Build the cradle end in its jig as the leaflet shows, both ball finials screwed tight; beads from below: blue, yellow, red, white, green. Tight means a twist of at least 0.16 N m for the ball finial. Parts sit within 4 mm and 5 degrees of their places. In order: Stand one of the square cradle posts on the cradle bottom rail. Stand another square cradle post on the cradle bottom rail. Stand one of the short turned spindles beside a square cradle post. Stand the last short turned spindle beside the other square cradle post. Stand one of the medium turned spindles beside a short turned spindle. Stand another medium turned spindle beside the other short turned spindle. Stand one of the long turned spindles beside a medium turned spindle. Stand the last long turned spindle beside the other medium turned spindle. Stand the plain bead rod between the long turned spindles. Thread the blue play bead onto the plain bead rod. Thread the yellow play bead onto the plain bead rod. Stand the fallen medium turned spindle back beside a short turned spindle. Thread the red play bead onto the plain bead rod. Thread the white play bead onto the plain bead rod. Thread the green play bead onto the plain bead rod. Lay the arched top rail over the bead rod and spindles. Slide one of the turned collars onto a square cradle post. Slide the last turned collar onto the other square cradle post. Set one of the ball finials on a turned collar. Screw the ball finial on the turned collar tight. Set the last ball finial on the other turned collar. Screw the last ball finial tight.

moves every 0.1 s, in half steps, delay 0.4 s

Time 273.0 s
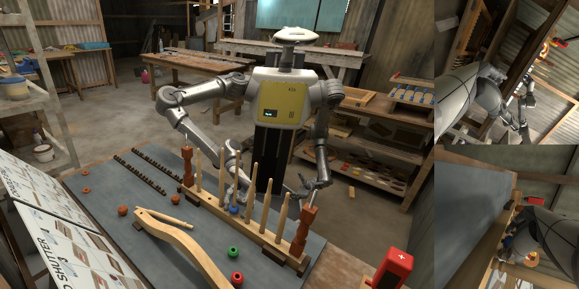C530 R520645393458552425587498450027t514521634i516580635m507547580r489544572e453583486 L611691487439423480538450578104t509510633i525388635m506387635r489387631e666662583

hold
hold
hold
hold
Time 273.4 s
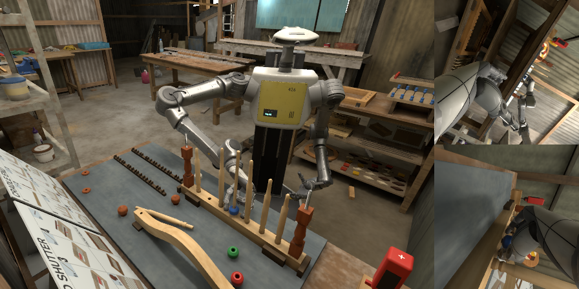C530 R520645393458552425587498450027t514521634i516580636m507547580r489544572e453583486 L610691487439423480538450578104t509510633i525388635m506387635r489387631e666662583

R498510503
R498508503
R499502502e503488495
R499498502e503484495
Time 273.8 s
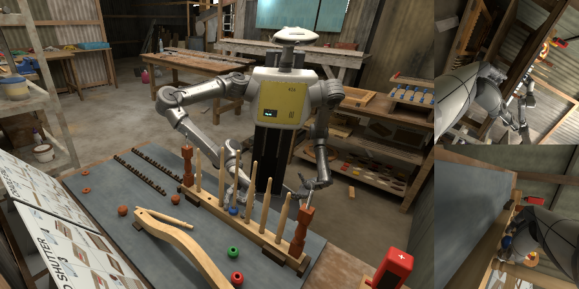C530 R520645393458552425587498450027t514521634i516581635m507547580r489544572e453583486 L610691487439423480538450578104t509510633i525388635m506387635r489387631e666662583

R499494502e500482496
R501490503
R499490502504500500500i499500500
R498490499506500499500i497501500
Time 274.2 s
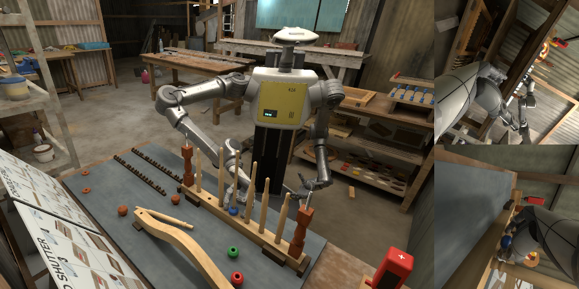C530 R520645393458553426587499450027t514521634i518581635m507547580r489544572e453582486 L610691487439423480538450578104t509510633i525388635m506387635r489387631e666662583

R498492499504500498500i497501500
hold
hold
hold
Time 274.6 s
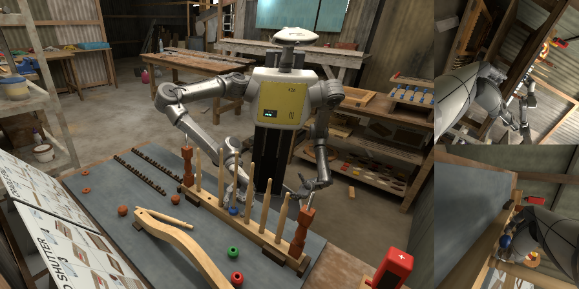C530 R520643393458555427587500450026t514521634i518580636m507547580r489544572e453578486 L610691487439423480538450578104t509510633i525388635m506387635r489387631e666662583

hold
hold
R499500502
hold
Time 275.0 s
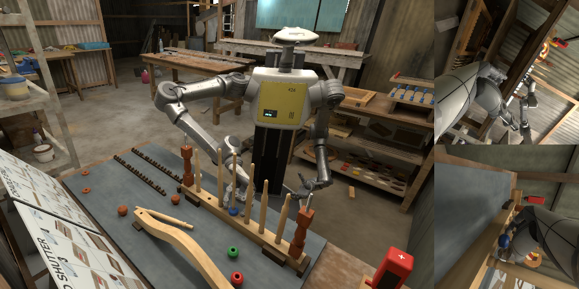C530 R520643393459556428587500450026t514522634i517580636m507547580r489544572e453578486 L610691487439423480538450578104t509510633i525388635m506387635r489387631e666662583

hold
hold
Rt500498501
hold
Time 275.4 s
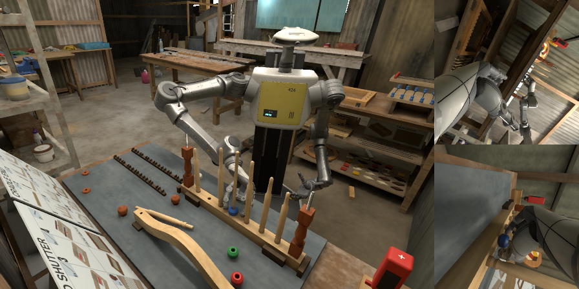C530 R520643393459556428587500450026t514522634i517580636m507547580r489544572e453578486 L610691487439423480538450578104t509510633i525388635m506387635r489387631e666662583

Rt500498500
hold
Rt500497500
hold
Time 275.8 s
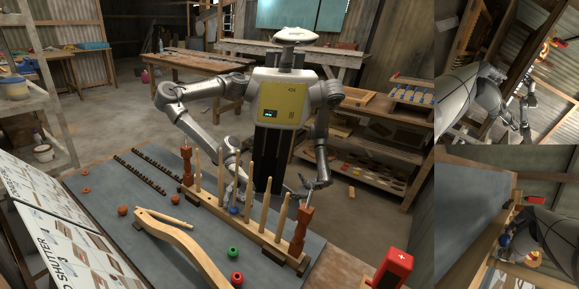C530 R520643393459556428587500450026t514522634i517580636m507547580r489544572e453578486 L610691487439423480538450578104t509510633i525388635m506387635r489387631e666662583

hold
hold
R501496503
R501498503496500502500
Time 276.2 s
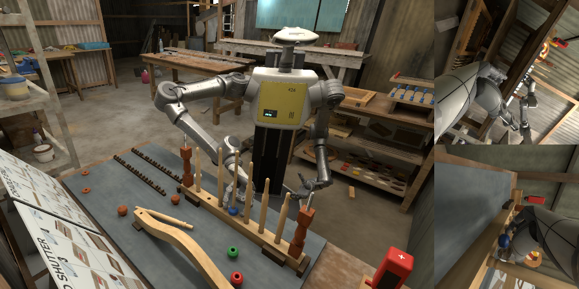C530 R520643393459556428587500450027t514521634i517580636m507547580r489544572e453578486 L610691487439423480538450578104t509510633i525388635m506387635r489387631e666662583

R502500504
R502506504496500502500
R501510503t500499500
R502512501t500500499
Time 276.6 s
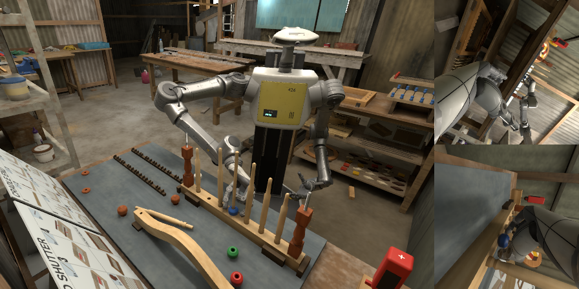C530 R519643393458555427587500450028t514520634i517580636m507547580r489544572e453578486 L610691487439423480538450578104t509510633i525388635m506387635r489387631e666662583

R502510501
hold
Rt500500501
Rt500500501
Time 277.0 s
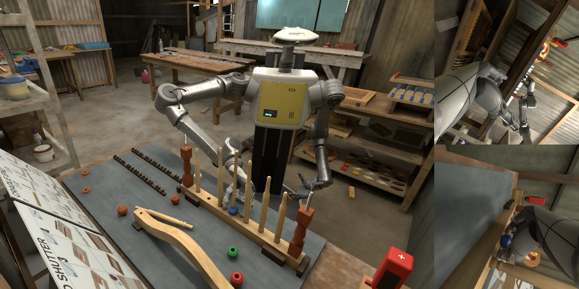C530 R520645393458553426587500450028t514520634i516580636m507547580r489544572e453581486 L610691487439423480538450578104t509510633i525388635m506387635r489387631e666662583

hold
hold
hold
hold
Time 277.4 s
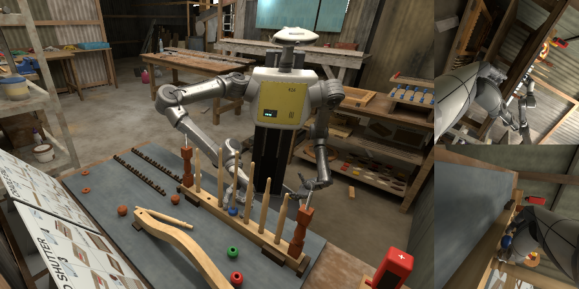C530 R520645393458553426587499450027t514520634i516580635m507547580r489544572e453582486 L610691487439423480538450578104t509510633i525388635m506387635r489387631e666662583

hold
Ri502501500
hold
hold
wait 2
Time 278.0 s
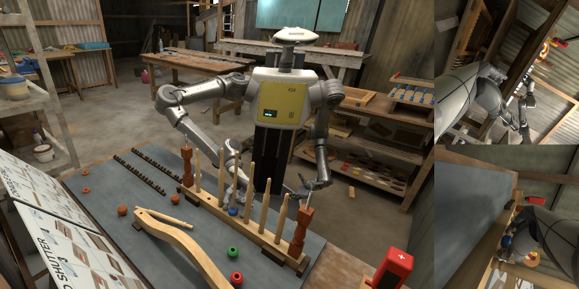C530 R520645393458553426587499450027t514521634i516581635m507547580r489544572e453582486 L610691487439423480538450578104t509510633i525388635m506387635r489387631e666662583

R501500503
R501496503
R502492501
R502488501503498499500i501499500
R502488501i500499500
R500490500504500498500i499499500
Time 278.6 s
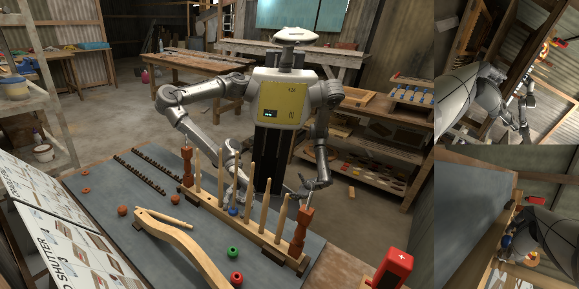C530 R520645393458553426587499450027t514521634i516581635m507547580r489544572e453581486 L610691487439423480538450578104t509510633i525388635m506387635r489387631e666662583

hold
R500496500503500499500
hold
hold
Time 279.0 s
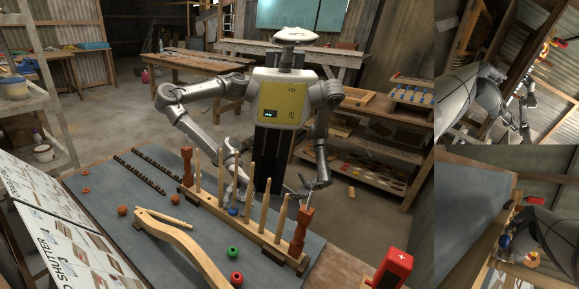C530 R520643393459554427587500451027t514521634i517581635m507547580r489544572e452579486 L610691487439423480538450578104t509510633i525388635m506387635r489387631e666662583

hold
hold
R505496510t500502500
R514490523t500506499i500495499m500500499r500500498
